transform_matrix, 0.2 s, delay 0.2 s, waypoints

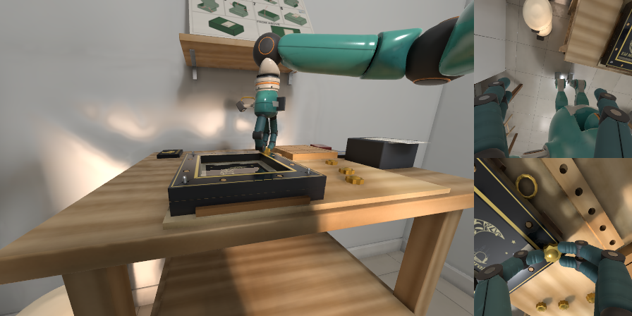R 538 -257 850, 0 0 -100, 67 -74 0, 19, tips 0 -21 130, 12 15 131, -12 16 132. L 359 192 1070, 0 0 -100, 0 -100 0, 126, tips 0 75 145, 12 -74 147, -12 -74 147. Base. Camera 178 -35 925, 91 -36 -22, -37 -93 0
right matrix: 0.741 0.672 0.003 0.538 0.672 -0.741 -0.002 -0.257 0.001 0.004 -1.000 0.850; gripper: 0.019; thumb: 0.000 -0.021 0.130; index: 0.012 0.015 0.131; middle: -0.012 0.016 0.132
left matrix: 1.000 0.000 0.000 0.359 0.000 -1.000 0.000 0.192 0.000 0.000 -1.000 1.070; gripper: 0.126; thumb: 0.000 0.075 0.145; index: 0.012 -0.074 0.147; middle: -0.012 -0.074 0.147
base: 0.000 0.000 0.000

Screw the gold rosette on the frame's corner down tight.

right matrix: 0.774 0.633 0.003 0.536 0.633 -0.774 -0.003 -0.257 0.000 0.004 -1.000 0.849; gripper: 0.005; thumb: 0.000 -0.002 0.118; index: 0.012 -0.001 0.122; middle: -0.012 -0.003 0.119
left matrix: 1.000 0.001 0.000 0.359 0.001 -1.000 0.000 0.191 0.000 0.000 -1.000 1.069
